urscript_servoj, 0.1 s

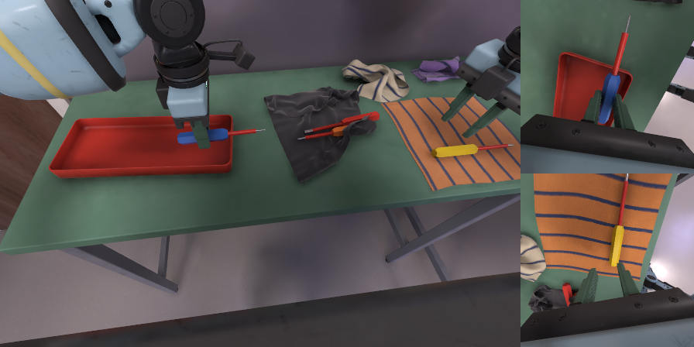R joints 133 72 -91 106 -87 96 -75, 482 -413 81, 3 -2 -100, -94 -34 -2, 36. L joints 126 21 -86 93 94 -95 -17, 517 59 68, -1 1 -100, -100 -1 1, 22. Torso joints 314. Base. Head -7 56. Camera 213 -8 382, 55 -7 -83, -12 -99 0
servoj([2.3180, 1.2541, -1.5898, 1.8584, -1.5108, 1.6790, -1.3137]) # right
rq_move(172) # right
servoj([2.2066, 0.3584, -1.5017, 1.6258, 1.6375, -1.6661, -0.2931]) # left
rq_move(205) # left
set_torso([0.314])
set_base([0.000, 0.000, 0.0000])
set_head([-0.1211, 0.9791])

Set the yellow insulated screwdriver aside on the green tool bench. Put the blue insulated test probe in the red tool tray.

servoj([2.3135, 1.2198, -1.5810, 1.8723, -1.5211, 1.6685, -1.4150]) # right
rq_move(179) # right
servoj([2.2183, 0.4254, -1.5190, 1.6543, 1.6442, -1.6629, -0.3409]) # left
rq_move(233) # left
